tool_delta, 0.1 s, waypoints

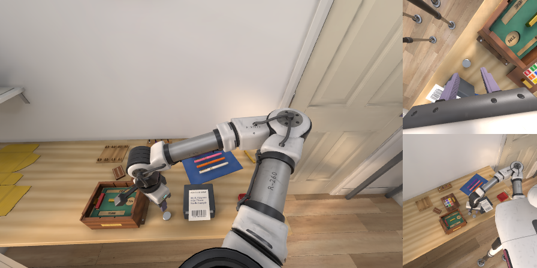R -152 533 250, 0 100 0, -81 -1 59, 49. Base. Camera 654, 0 65 76, 100 0 0

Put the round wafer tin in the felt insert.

R496494512500500498500 B500500500
